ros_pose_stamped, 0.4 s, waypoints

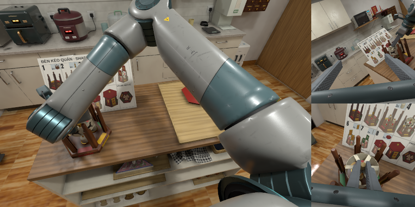R 591 75 153, 73 0 -68, -1 -100 -1, 15. L 465 475 292, 75 -66 -7, -64 -70 -31, 128. Base. Head -28 45. Camera 127 -35 581, 63 -33 -70, -46 -89 0
right_pose: {position: {x: 0.5907, y: 0.0751, z: 0.1533}, orientation: {x: -0.917, y: 0.005, z: -0.398, w: 0.001}}
right_gripper: {position: 0.0147}
left_pose: {position: {x: 0.4646, y: 0.4752, z: 0.2920}, orientation: {x: 0.634, y: -0.364, z: 0.669, w: 0.136}}
left_gripper: {position: 0.1280}
base: {forward: 0.0000, left: 0.0000, turn_left: 0.000}
head: {pan: -0.480, tilt: 0.778}

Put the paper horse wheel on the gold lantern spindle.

right_pose: {position: {x: 0.5900, y: 0.0748, z: 0.1531}, orientation: {x: -0.917, y: 0.005, z: -0.398, w: 0.000}}
right_gripper: {position: 0.0357}
left_pose: {position: {x: 0.4646, y: 0.4750, z: 0.2920}, orientation: {x: 0.634, y: -0.364, z: 0.669, w: 0.136}}
